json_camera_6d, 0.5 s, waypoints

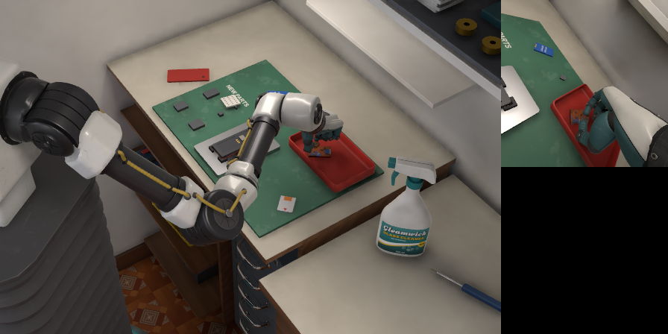R 152 -51 1739, 1 69 73, 53 -62 58, 4, tips 18 33 107, 18 59 108, 6 44 66, -10 42 59, -22 41 53. Base. Camera 2172, -1 -68 -73
{"arm": {"position": [0.152, -0.051, 1.739], "rotation": [-0.845, -0.385, 0.370, 0.534, -0.618, 0.577], "gripper": 0.004, "thumb": [0.018, 0.033, 0.107], "index": [0.018, 0.059, 0.108], "middle": [0.006, 0.044, 0.066], "ring": [-0.010, 0.042, 0.059], "little": [-0.022, 0.041, 0.053]}, "base": [0.000, 0.000, 0.000]}

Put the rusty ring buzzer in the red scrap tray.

{"arm": {"position": [0.194, -0.022, 1.749], "rotation": [-0.903, -0.305, 0.301, 0.429, -0.660, 0.617], "gripper": 0.000, "thumb": [0.018, 0.036, 0.105], "index": [0.019, 0.053, 0.105], "middle": [0.006, 0.045, 0.063], "ring": [-0.010, 0.043, 0.057], "little": [-0.022, 0.042, 0.052]}, "base": [0.000, 0.000, 0.000]}
